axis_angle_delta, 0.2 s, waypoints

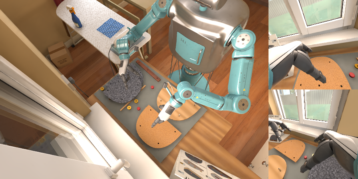R 546 -96 199, -2 66 -75, 98 15 11, 72, tips 15 -12 123, 15 106 124, 6 44 75. L 602 146 172, 22 -39 -89, -92 -39 -6, 72, tips 15 12 123, 15 -106 124, 6 -44 75. Base. Camera 816 344 1043, -25 -41 -88, -71 69 -12

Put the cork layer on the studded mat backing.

right position: -0.4 4.4 -2.2; rotation: -0.34 -0.28 0.90 16.7; gripper: 7.2; thumb: 0.0 0.0 0.0; index: 0.0 0.0 0.0; middle: 0.0 0.0 0.1
left position: 1.2 0.3 -2.1; rotation: 0.72 0.53 -0.44 9.1; gripper: 7.2; thumb: 0.0 0.0 0.0; index: 0.0 0.0 0.0; middle: 0.0 0.0 0.1
base: 0.0 0.0 0.0
